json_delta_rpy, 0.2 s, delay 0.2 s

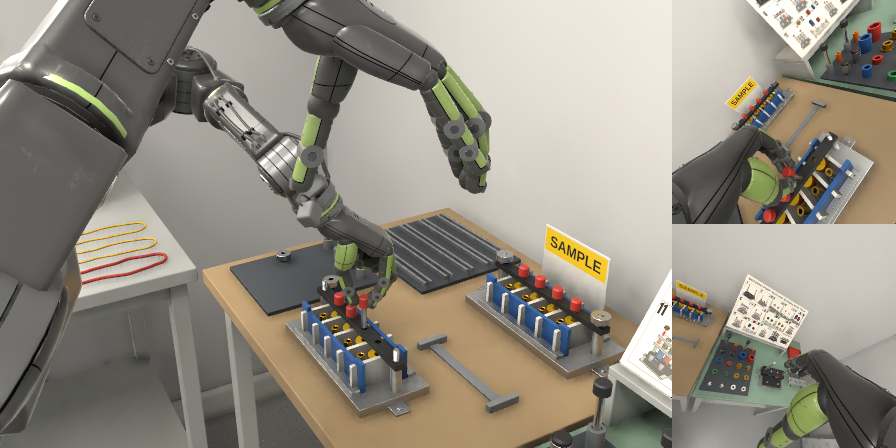R 424 -220 1335, 0 0 -100, 100 0 0, 96, tips 15 -12 123, 21 106 124, 4 106 125, -13 107 122, -28 104 102. L 462 220 967, -4 -3 -100, -100 -3 4, 9, tips 15 -33 124, 24 -55 126, 6 -57 125, -10 -42 58, -22 -41 52. Base. Camera 345 -737 1542, 7 90 -43, 99 -10 -3

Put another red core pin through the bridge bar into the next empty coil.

{"left": {"position": {"x": 0.1, "y": -0.4, "z": -9.1}, "grip": 0.00}}
